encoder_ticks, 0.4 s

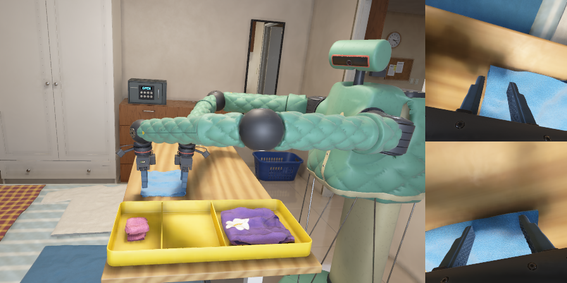R joints 90 30 -98 102 -95 81 -107, 768 -25 36, 5 0 -100, 1 100 0, 70. L joints 96 20 -107 73 102 -79 -127, 924 34 58, -6 1 -100, 3 -100 -1, 36. Torso joints 622. Base. Camera 862 1107 546, -17 -95 -28, -98 16 7
3067,2391,935,3207,965,2970,828,70,3144,2274,830,2881,3209,1145,597,36,622,0,0,2048

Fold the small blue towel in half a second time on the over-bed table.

3082,2340,938,3181,981,2978,851,70,3144,2273,830,2880,3209,1145,597,36,622,0,0,2048
